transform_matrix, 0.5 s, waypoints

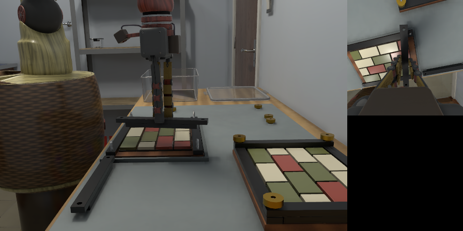R 299 -468 108, 1 0 -100, -47 -88 0, 20. Camera 140 -1132 268, 26 93 -24, 96 -28 -3
matrix: 0.883 -0.470 0.008 0.299 -0.470 -0.883 0.000 -0.468 0.007 -0.003 -1.000 0.108; gripper: 0.020

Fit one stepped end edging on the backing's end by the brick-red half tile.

matrix: 0.951 -0.310 0.002 0.275 -0.310 -0.951 -0.010 -0.496 0.005 0.009 -1.000 0.086; gripper: 0.012
